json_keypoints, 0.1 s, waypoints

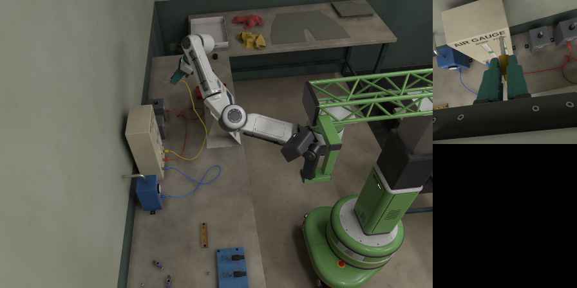R 903 -343 1357, 63 -6 -77, -10 -99 0, 13. Base. Camera 769 880 2252, -1 -67 -74, -99 9 -6
{"arm": {"points": [826.7, -335.4, 1449.3, 904.5, -326.7, 1356.9, 901.2, -359.1, 1356.8]}, "base": [0.0, 0.0, 0.000]}

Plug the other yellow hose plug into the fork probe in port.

{"arm": {"points": [827.2, -336.2, 1448.1, 904.7, -333.7, 1356.0, 902.8, -353.6, 1356.0]}, "base": [37.4, -47.0, 0.000]}
